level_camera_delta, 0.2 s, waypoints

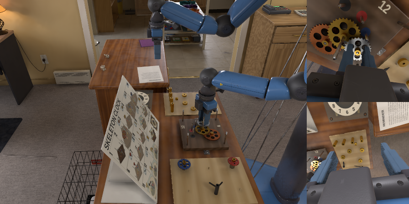R 7 477 1088, 0 100 0, -2 0 100, 94. L 210 697 828, 0 100 0, -40 0 91, 21. Base. Camera 752, -1 58 81, 100 2 0

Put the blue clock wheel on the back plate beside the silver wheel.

R500500500 L500495500500500500505 B500500500
